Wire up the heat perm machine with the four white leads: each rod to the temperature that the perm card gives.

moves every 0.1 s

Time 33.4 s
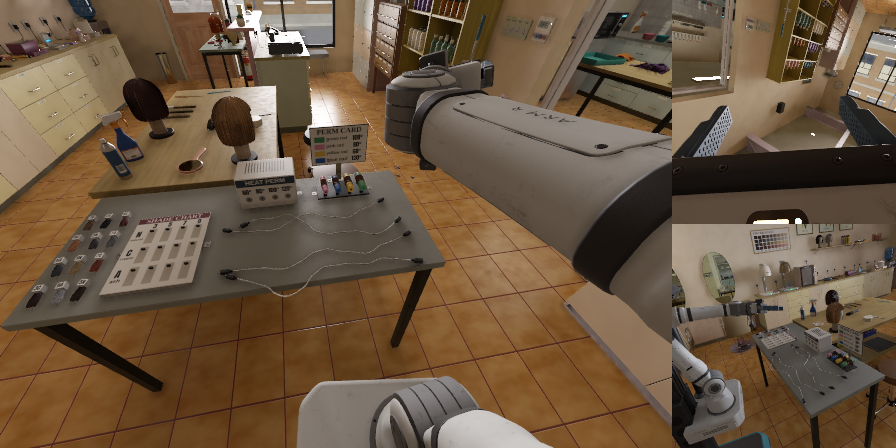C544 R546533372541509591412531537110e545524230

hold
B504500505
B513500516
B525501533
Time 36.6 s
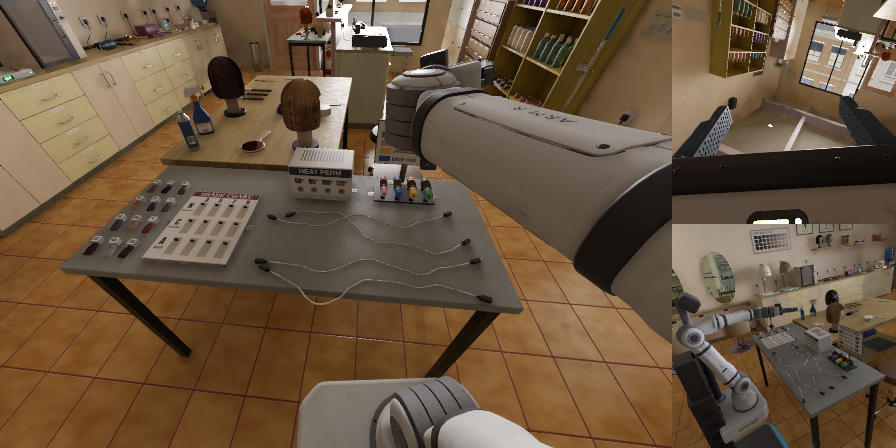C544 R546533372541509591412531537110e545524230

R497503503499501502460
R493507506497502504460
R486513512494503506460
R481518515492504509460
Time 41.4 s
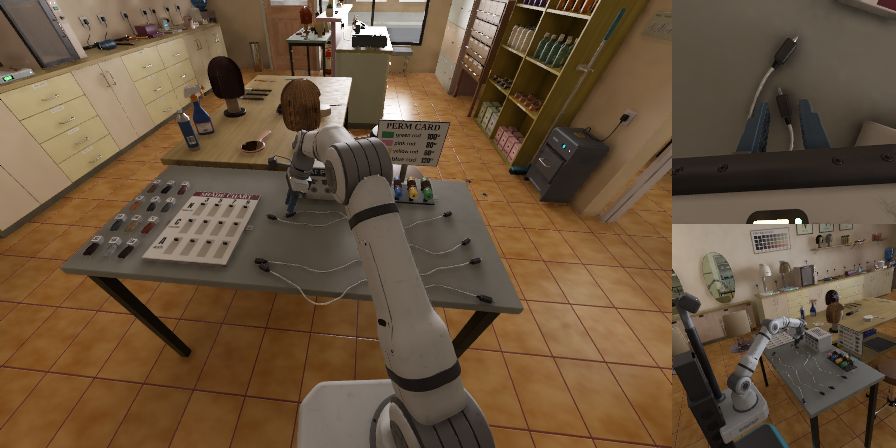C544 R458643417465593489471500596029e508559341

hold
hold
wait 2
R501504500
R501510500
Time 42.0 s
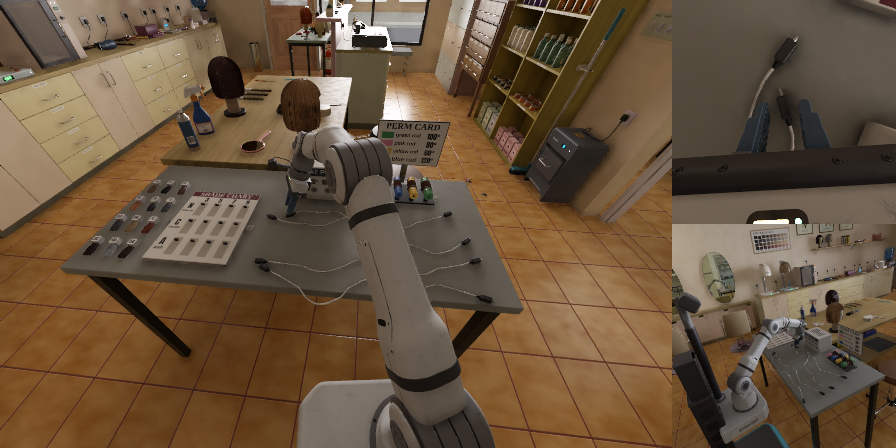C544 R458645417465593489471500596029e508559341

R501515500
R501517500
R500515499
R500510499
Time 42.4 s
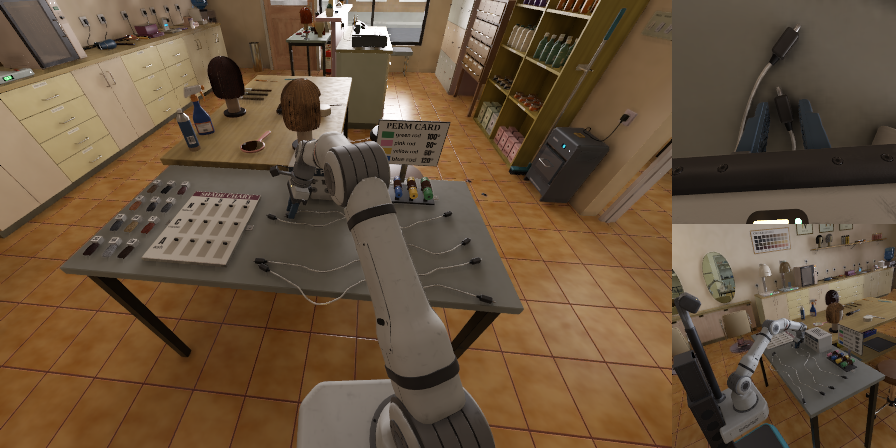C544 R458651417465593489471500596029e508561343

hold
R500501500
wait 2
R500499500500500500471
hold
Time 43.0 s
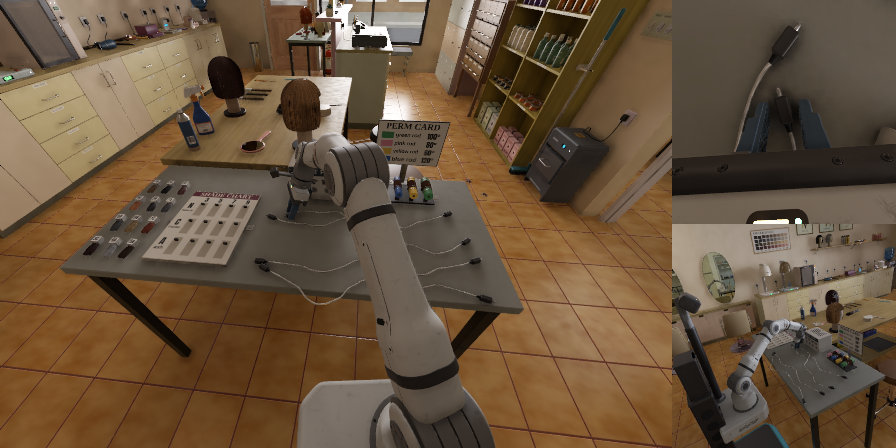C544 R458652417465593489471500596029e508562343

hold
hold
hold
hold
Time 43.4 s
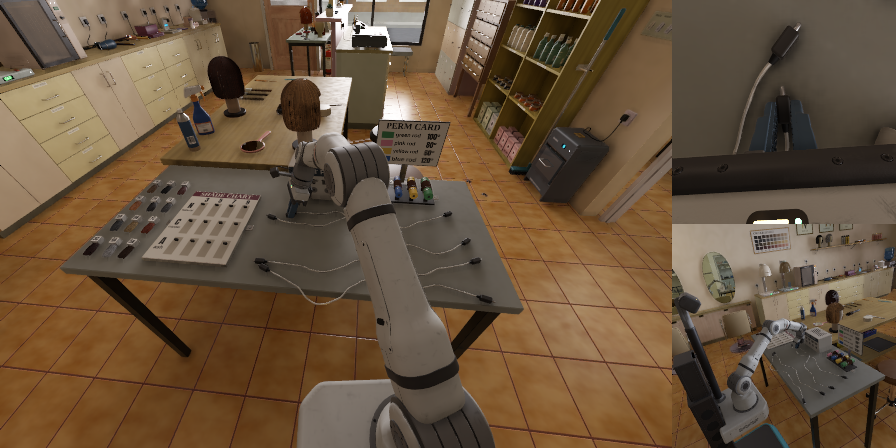C544 R458652417465593489471500596013e508562343

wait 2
R501497500500501500500
R501493500500502500500
R501489500500506500500
R502486500501510500500
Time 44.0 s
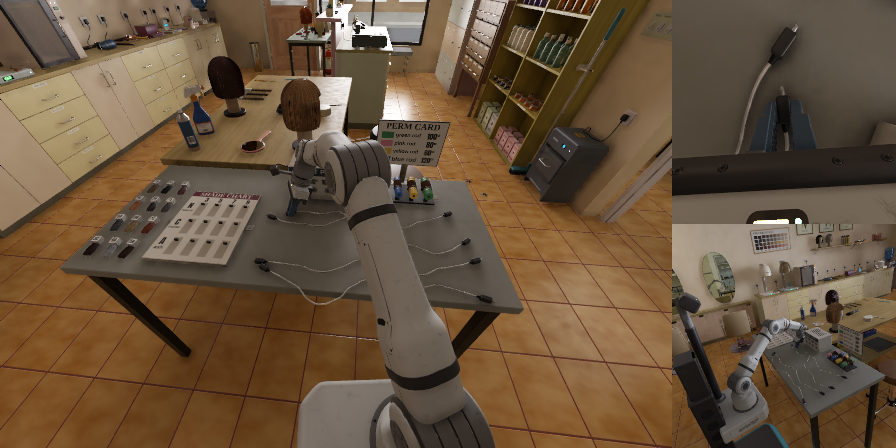C544 R458649417465593491475500597013e508560342

R504486500501515500500
R506486500500518499500
R507488499500519499500
R507489499500519499500
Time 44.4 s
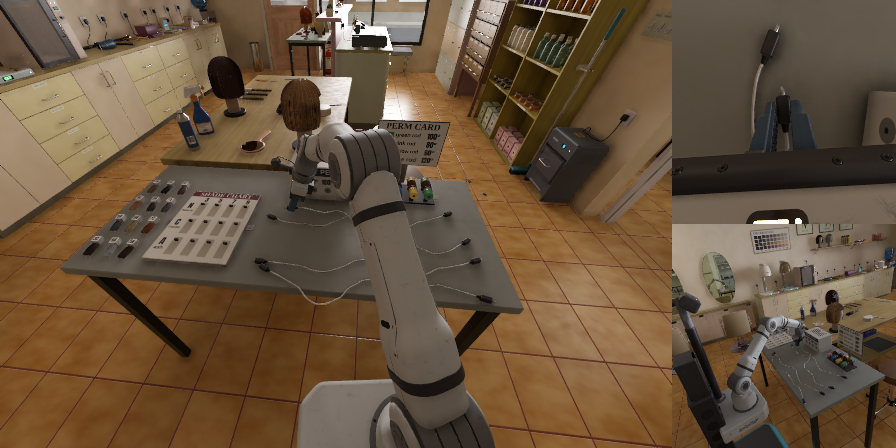C544 R460644417464593500500500600013e510553337

R509489499500519499500
R510491499500519499500
R511492499500519500500
R511492498500519500500
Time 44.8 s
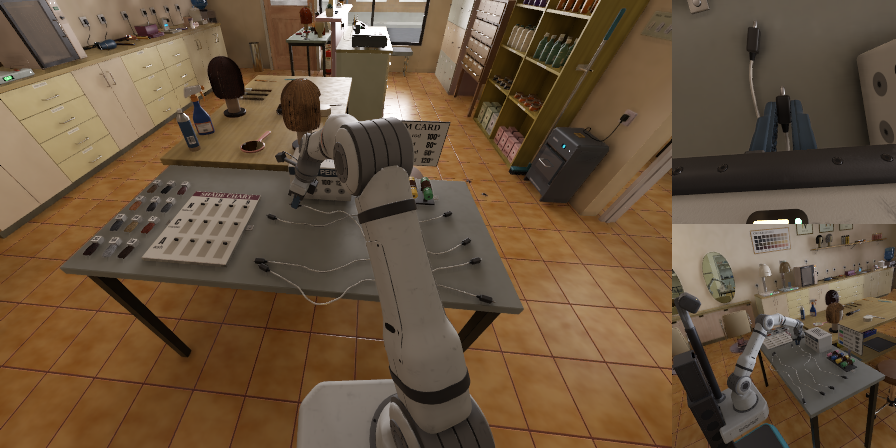C544 R464640417467594510528500596013e512547332

R512493498500519500500
R512494498500519499500
R512495498500519499500
R513496497500519500500
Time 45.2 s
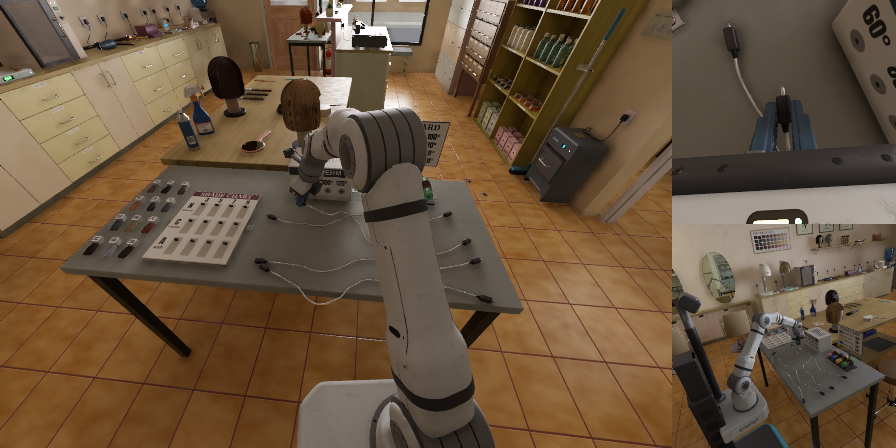C544 R469638416471594518551500586013e514542327

R513496497500519500500
R514497498500519500500
R514498498500519500500
R514499497500520500500
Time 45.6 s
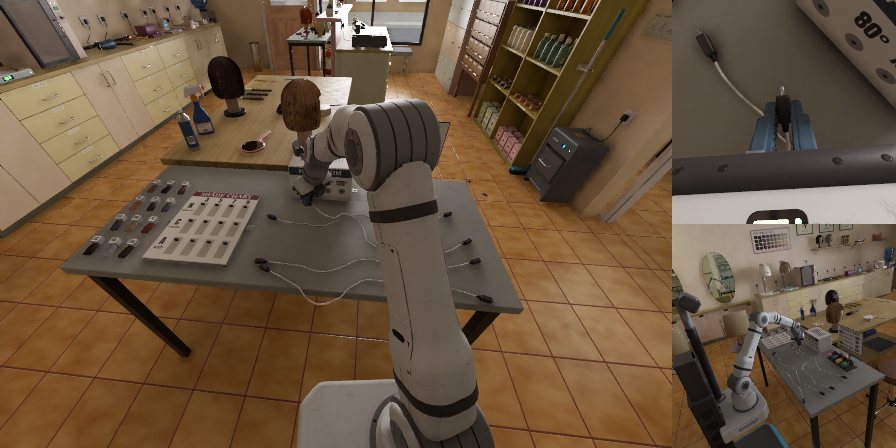C544 R475636415477594526576500566013e516538323

R514499497500520500500
R514499497500519500500
R514499497501519500500
R514500497501519500500
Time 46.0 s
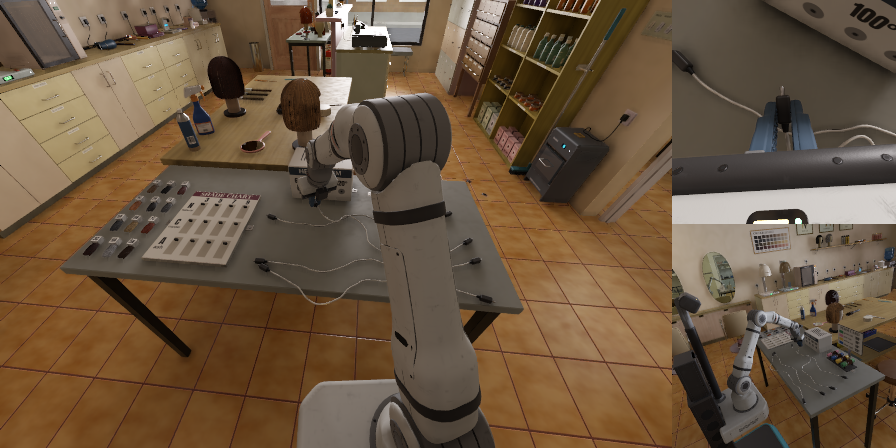C544 R482636414486594532591500541013e517535319

R514501497501519500500
R515501497500520500500
R514501496501520500500
R514501496501519500500
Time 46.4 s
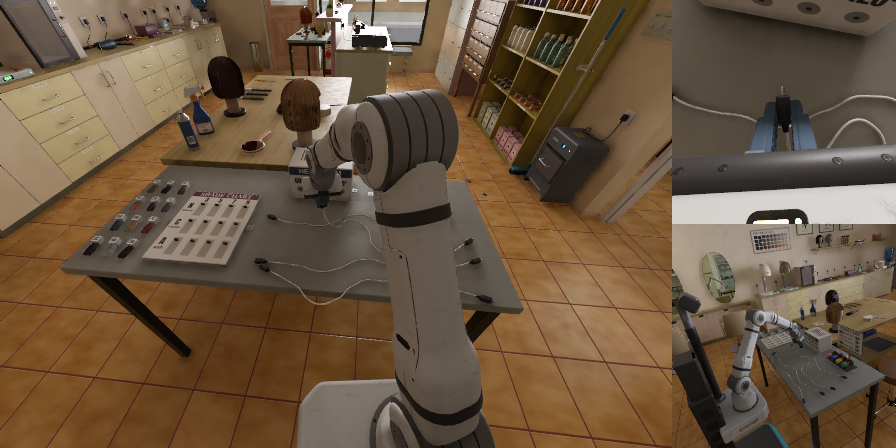C544 R488637412495593535599500513013e517534317

R513501497501518500500
R512502497500516500500
R508502498500511500500
R505501499500507500500
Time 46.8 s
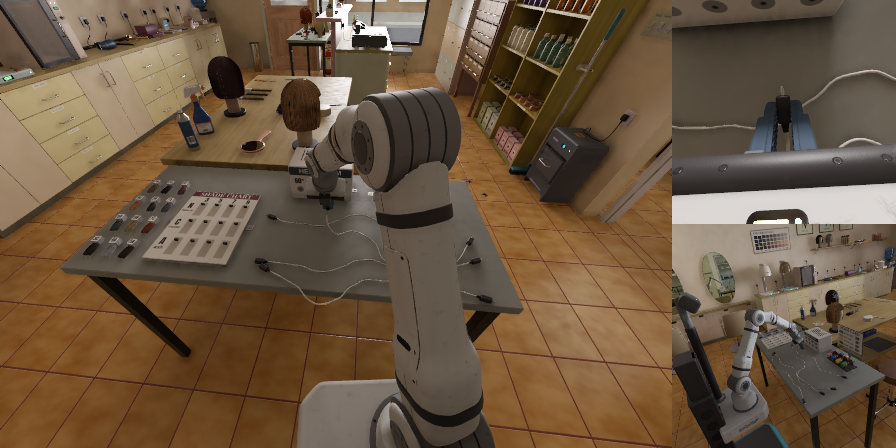C544 R492637411503593536600500492013e518534316

R503500499500504500500
hold
hold
hold
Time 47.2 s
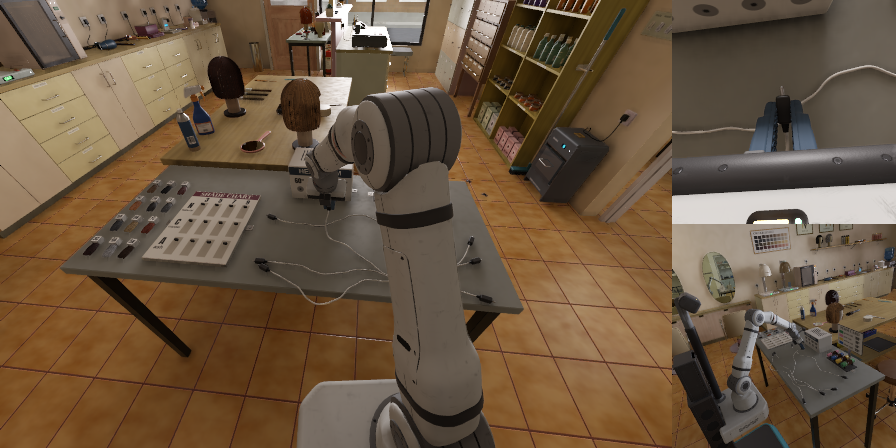C544 R493638411504593536599500487013e517533316

hold
R502501503
R505502507
R510504514
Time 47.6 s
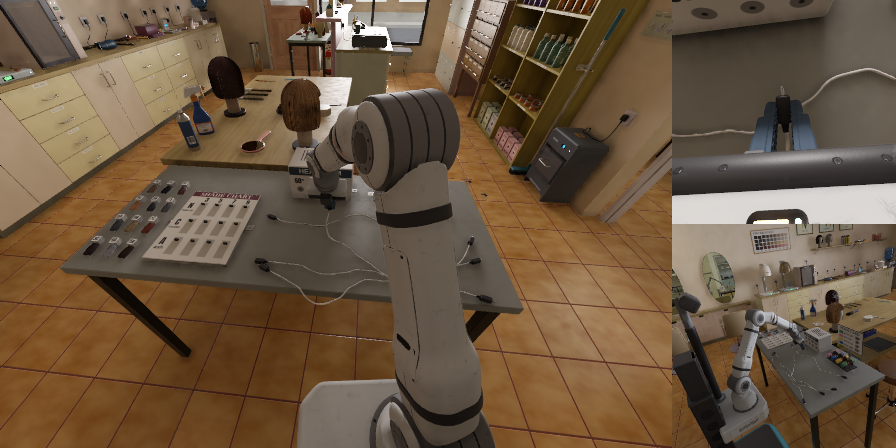C544 R494638412504593536599500488013e518534318

R513506519
R515507522
R515506522501499500500
R513504520
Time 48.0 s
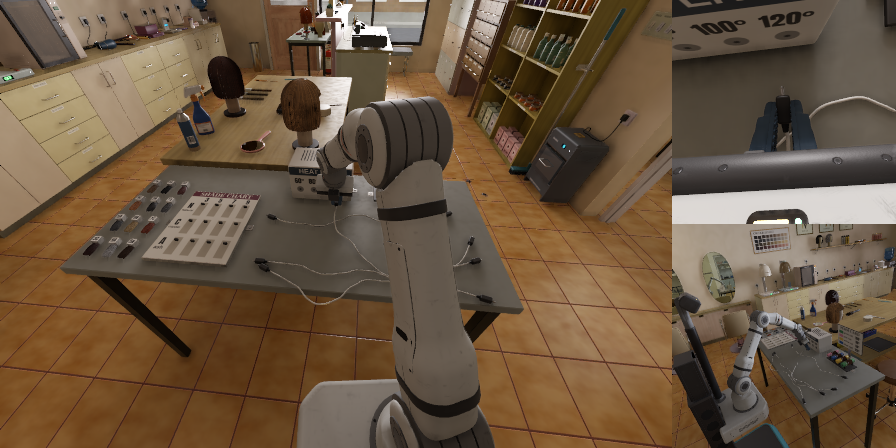C544 R500641421504593536599500488013e519538324

R508502516
R504502510
R502500506
R501499503
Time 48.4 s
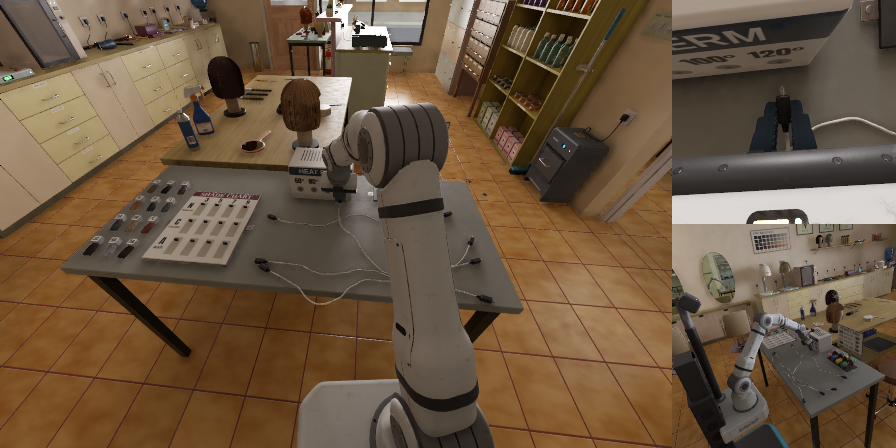C544 R502642426504593537599500488013e520541327

hold
R500500500
hold
R500500500
R500500502
R501500505
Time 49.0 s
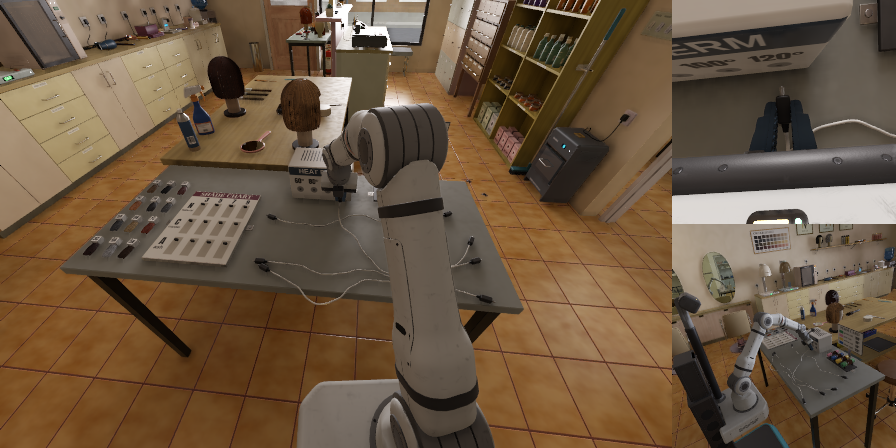C544 R502642427504593537599500488013e520541328

R501500507
R501500509
R501499509
R501499507
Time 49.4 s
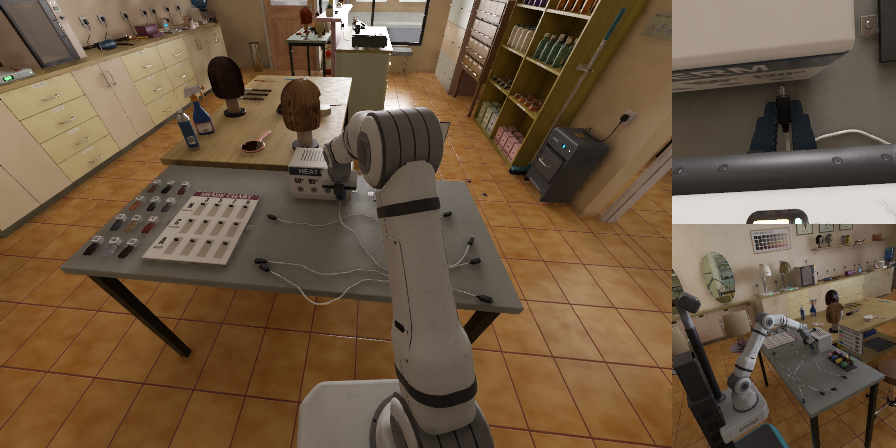C544 R503642431504593537599500488013e520543330

R501499506
R501500506
R501500507
R501499508500500500500
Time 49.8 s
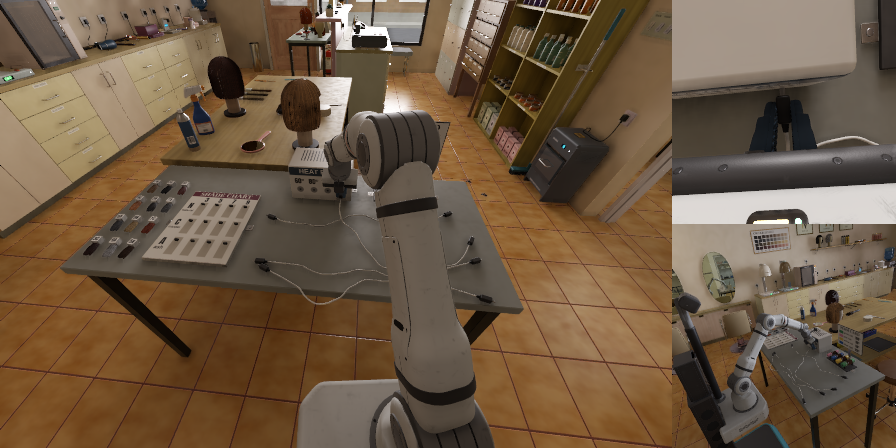C544 R503642432504593536599500489013e520545332

R502498510
R502498510
R502498508
R502498508
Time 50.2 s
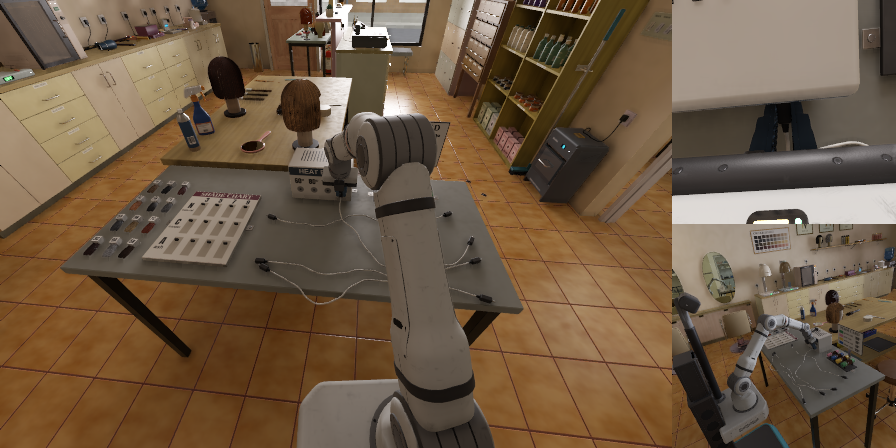C543 R503642435504594535599500489013e520546334

hold
hold
R501498506
R501498504
R501498501
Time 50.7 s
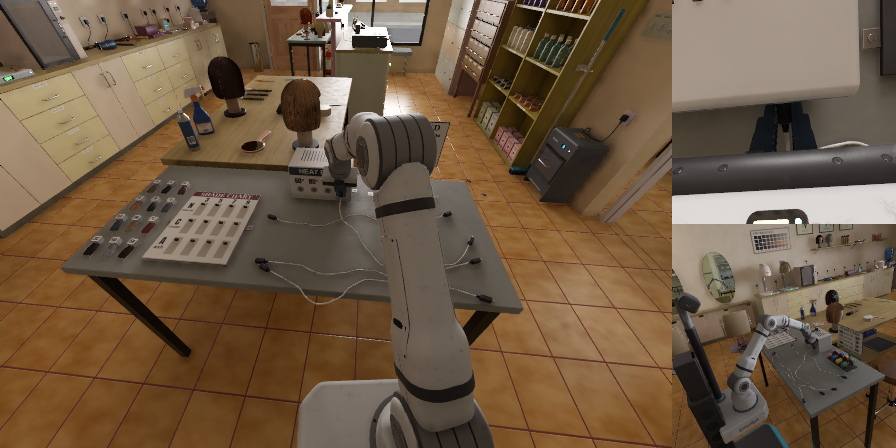C543 R503642434504594535599500489013e520546334

R501498499
hold
hold
R500499499500500500500
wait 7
R500499500500500500516
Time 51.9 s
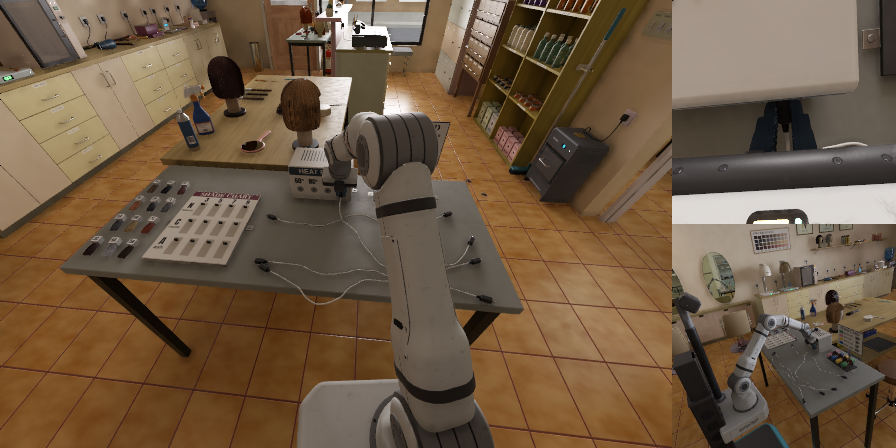C544 R503642434504593536599500489013e520545333

hold
hold
hold
R500500499
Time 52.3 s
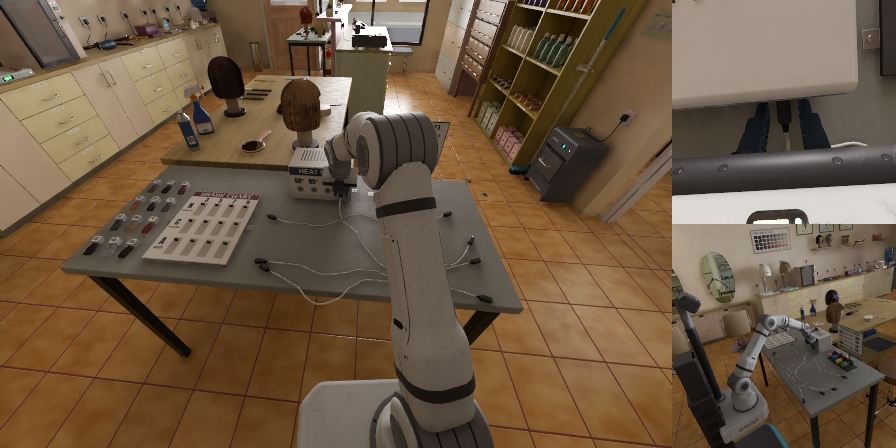C544 R503642434504593536599500489029e520546333

hold
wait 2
R500496498
R501491495
R503487488500501499500
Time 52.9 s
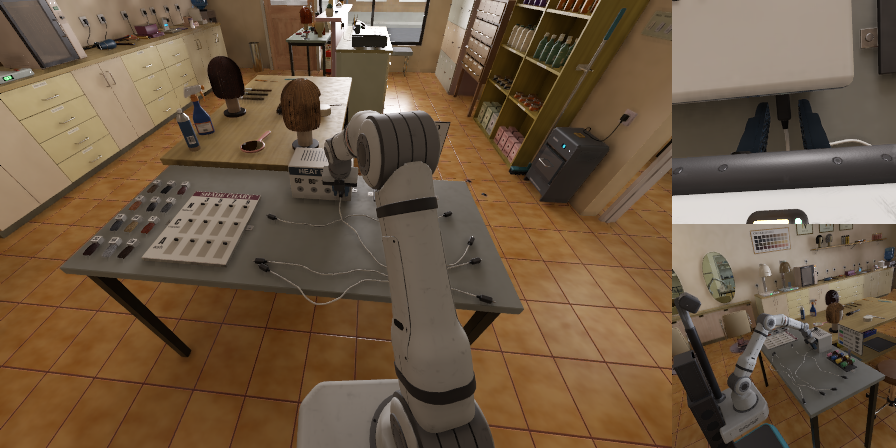C544 R503640433504593536599500489029e520544331

R507484481500502499500
R516484474500503500500
R526485469500505501500
R536489469499507501500
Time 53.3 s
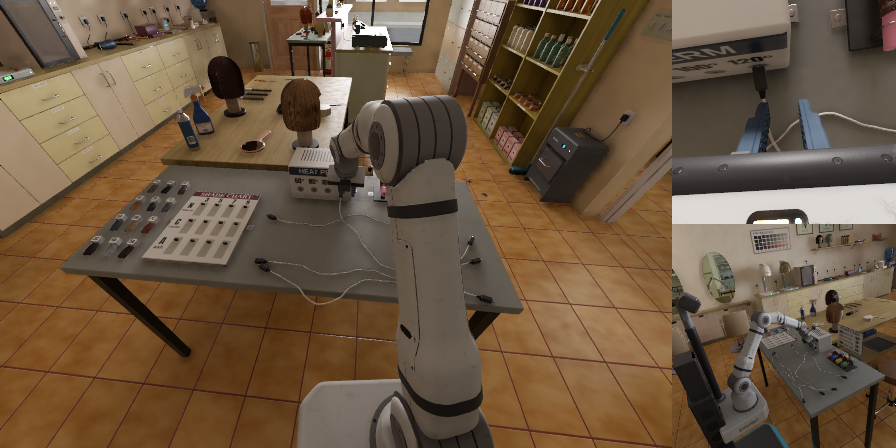C544 R510634423506593536599500484029e524536322

R542492471498508500500
R546496474498508500500
R548498476499508500500
R550499478499508500500
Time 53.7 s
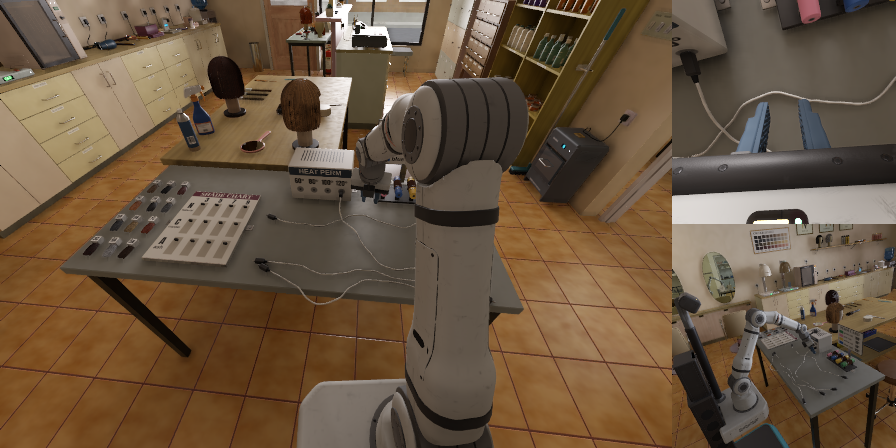C544 R529632412509594534596501473029e532530313

R551500479499508500500
R551502480500508499500
R550502481500508499500
R550503483500508500500
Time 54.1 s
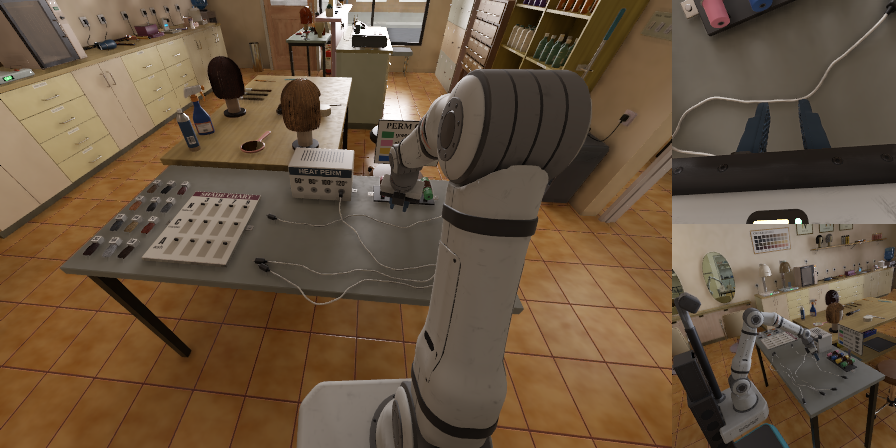C544 R551633403513594532592500462029e539527307

R551504483500508500500
R552505483500508499500
R552506484500508499500
R551508484500508499500
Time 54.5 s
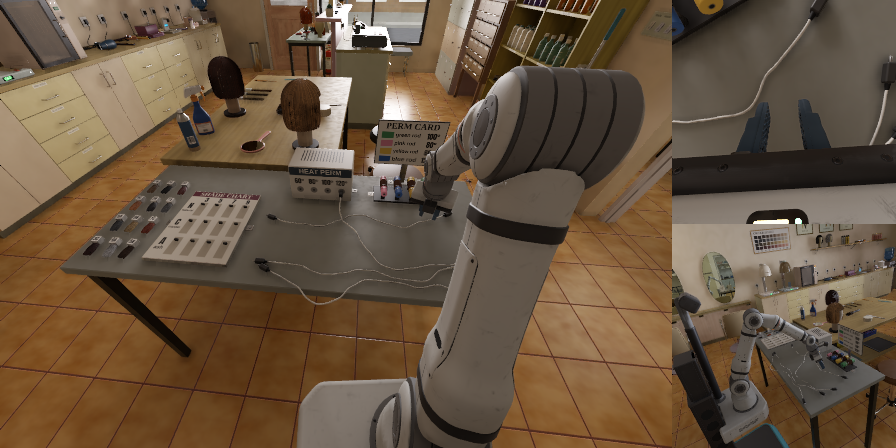C544 R573635396517594531587500451029e546526305

R551509484500508499500
R549510484501508499500
R547511485501507499500
R540511487501506499500
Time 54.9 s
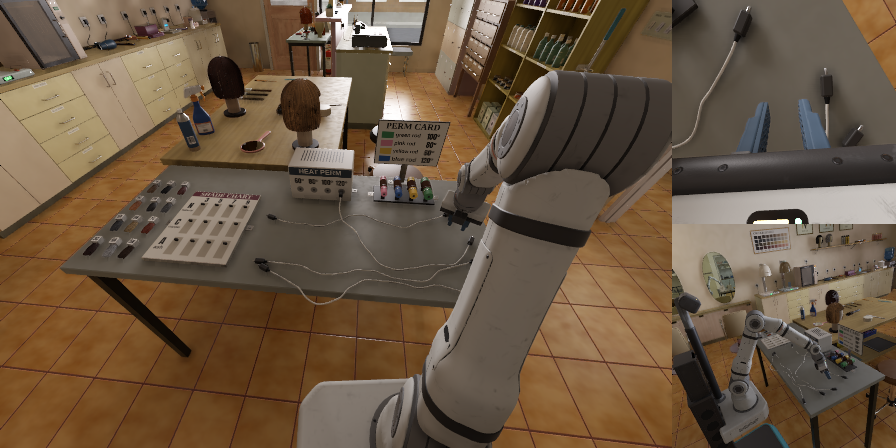C544 R591639390520593530582500443029e553527305

R532511489500505499500
R521509492500504499500
R513505496
R505502498
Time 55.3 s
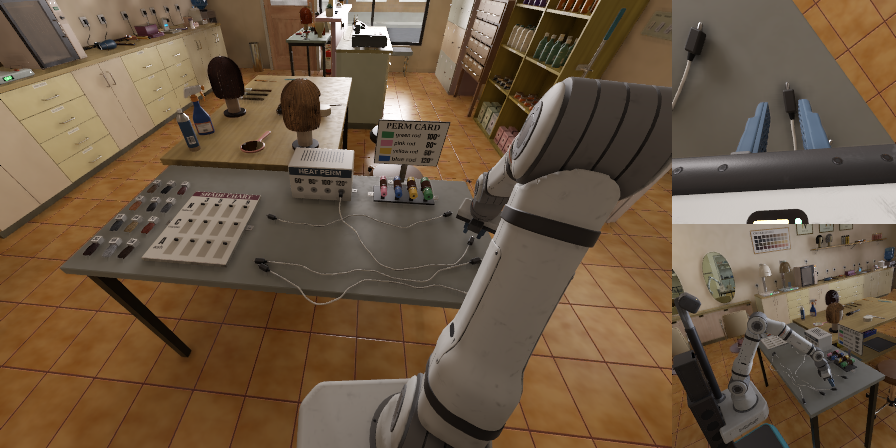C544 R604643386523593529578500437029e558529306

hold
R500500500
hold
R500501500
R501505500500498500500
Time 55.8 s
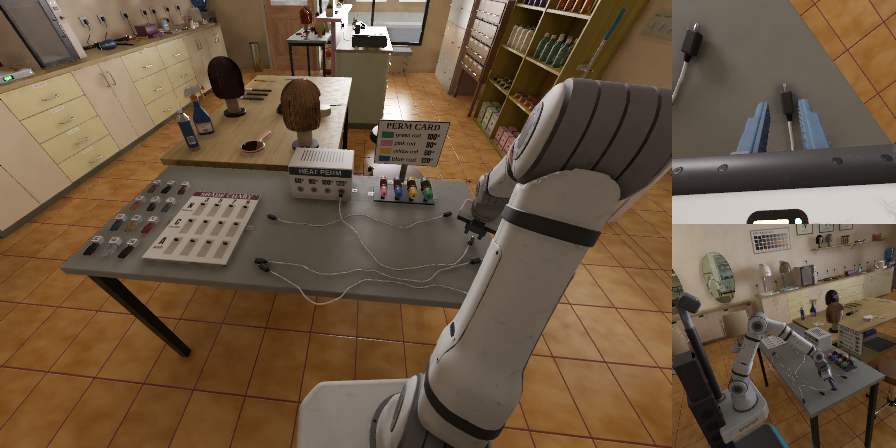C544 R604643386523593529578500438029e558529307

R503510500500496500500
R503515500500496500500
R502518500500496500500
R501516500
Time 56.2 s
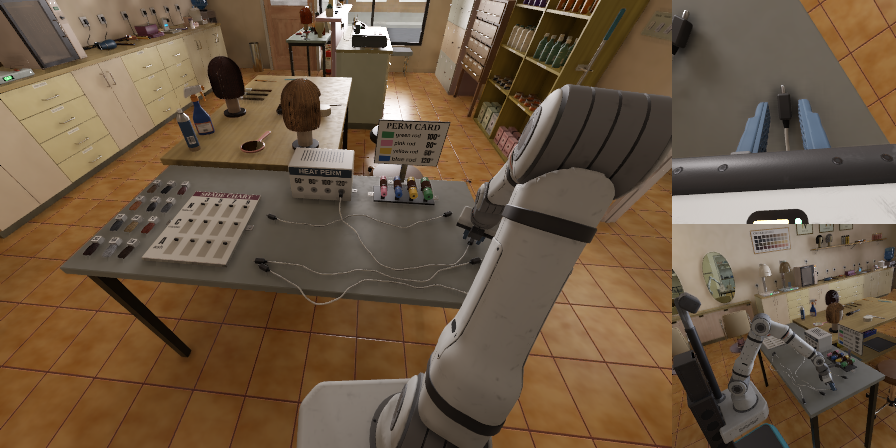C544 R605650386521593530582500442029e561531310

R500510500
R500504500
hold
R500500500
hold
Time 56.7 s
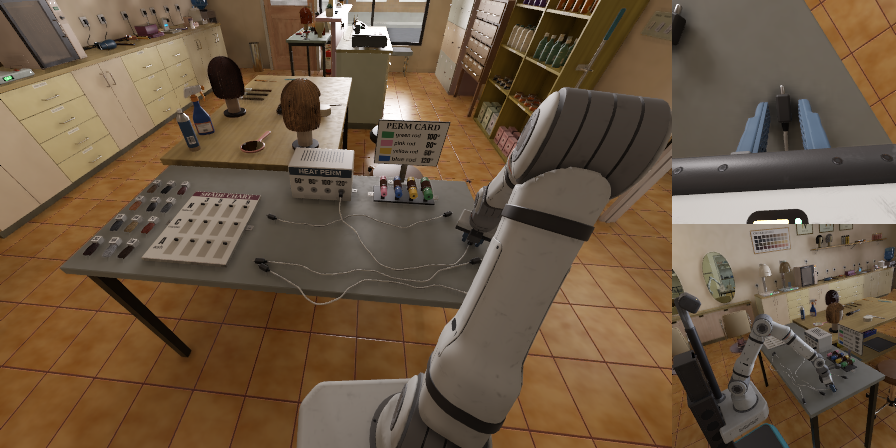C544 R605652386521593530582500442029e562532311

R500500500500500500471
R500500500
hold
hold
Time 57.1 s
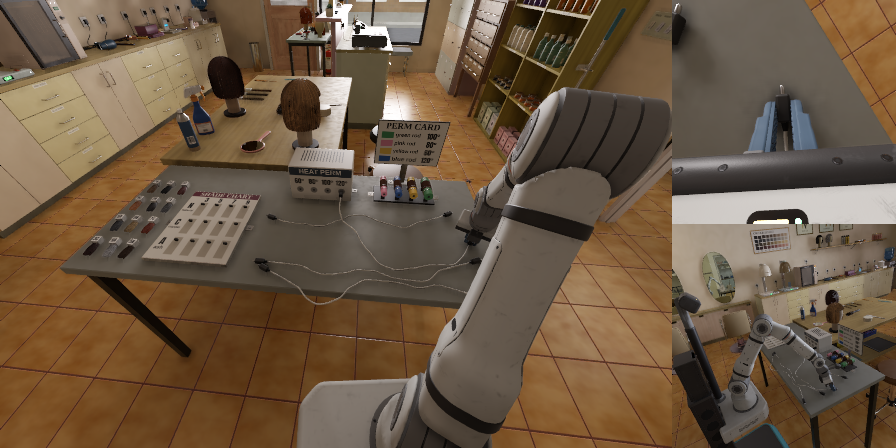C544 R605652386521593530582500442014e562532311

hold
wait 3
R499496500
R498492501500499500500
R493485503500497500500
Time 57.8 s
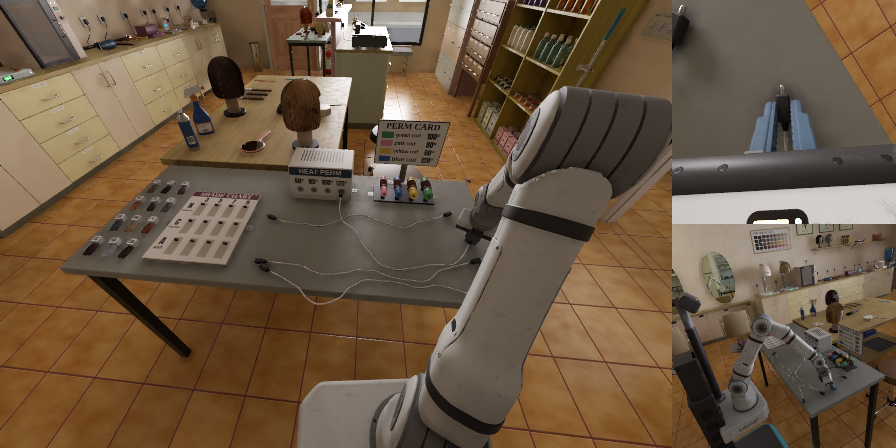C544 R605651386521593530582500442013e561532310

R487479505499494501500
R477475508499492501500
R468476512499490501500
R461481516499488501500
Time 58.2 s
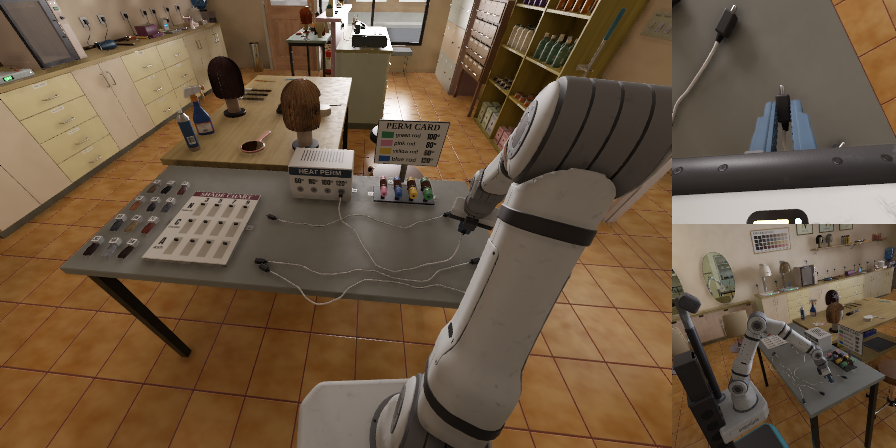C544 R596641390517593531588500452013e555528306

R458487517499487501500
R456492517500487500500
R454495518500487500500
R455499518501488500500
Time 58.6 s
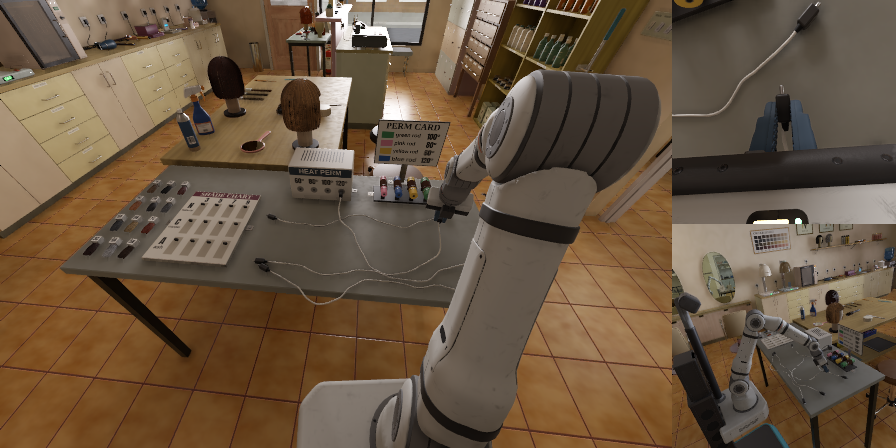C544 R580637396512594533595500468013e549527306

R457502517501488500500
R462502515502489500500
R469502513502491501500
R479502508501494501500
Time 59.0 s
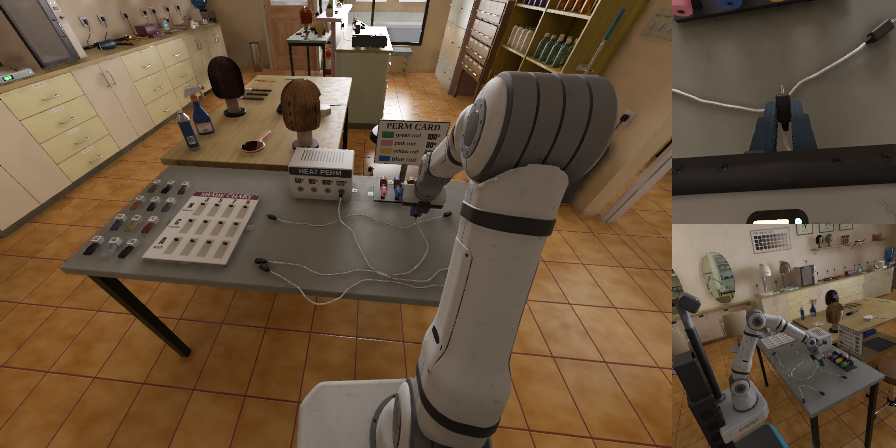C544 R561638404506593536599500485013e544528309

R487502505500497500500
hold
hold
hold
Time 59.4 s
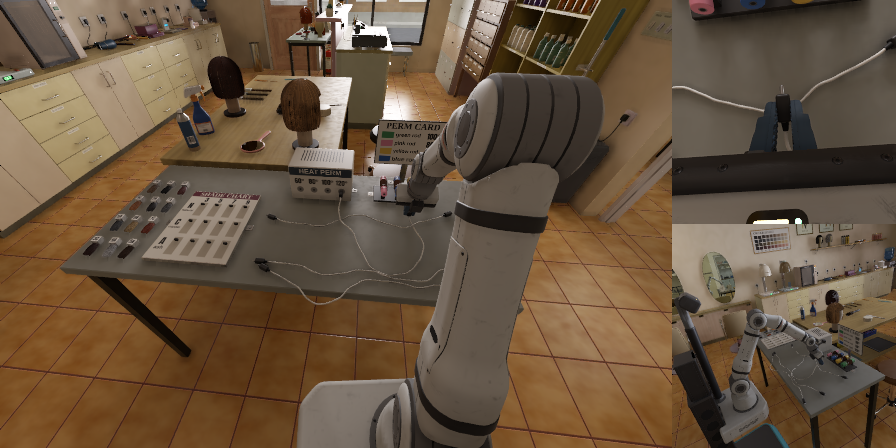C544 R557638405505593536599500488013e543528310

hold
R499500504
R498501508
R496504516500499500500
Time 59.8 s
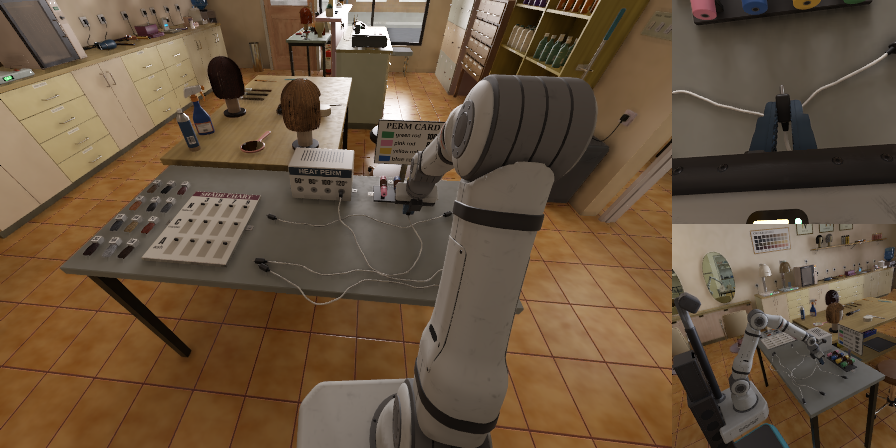C544 R557638406505593536599500488013e543529312

R494506522
R493506525
R494506525
R496504522501499500500
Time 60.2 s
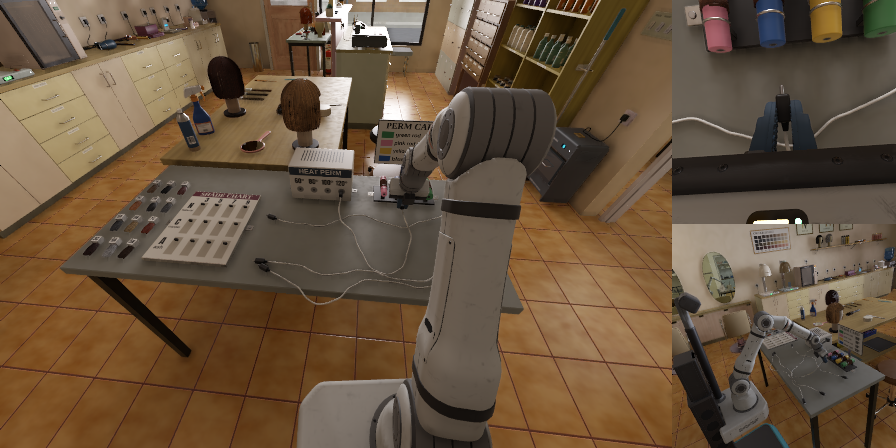C544 R554641418504593536599500489013e543534320

R498503518
R499501511
R499501506
R500499503
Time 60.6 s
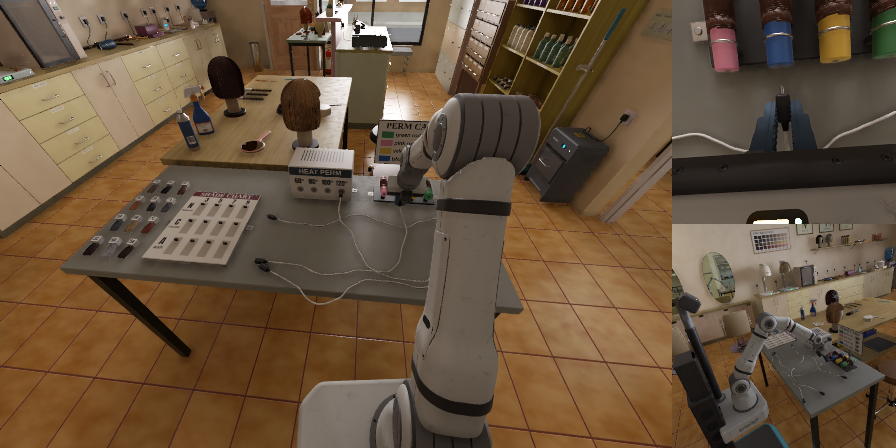C544 R554642422504593537599500490013e543537324

R500499501
hold
hold
R501500502
R501500504
